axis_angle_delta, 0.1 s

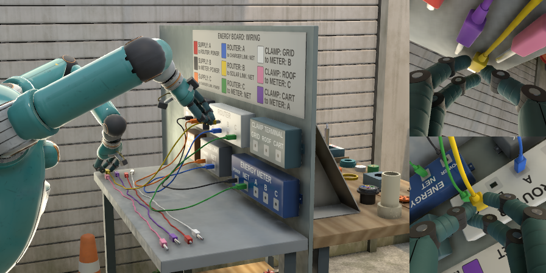R 599 -37 246, 69 13 -71, 26 88 41, 0, tips 0 -10 145, 12 13 146, -12 -7 140. L 388 408 21, -2 67 -74, -91 -32 -27, 4, tips 0 12 145, 12 -16 147, -12 -3 145. Base. Camera 27 -1535 510, 34 92 -19, 94 -35 -1

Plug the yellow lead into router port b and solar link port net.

right position: 0.4 0.2 -0.1; rotation: 0.04 -0.37 0.93 1.4; thumb: 0.0 2.8 -1.6; index: 0.0 -3.8 -2.5; middle: 0.0 -1.2 -0.9
left position: 0.0 0.3 0.0; gripper: 0.7; thumb: 0.0 0.2 0.0; index: 0.0 0.1 -0.1; middle: 0.0 -0.4 0.1
base: 0.0 0.0 0.0
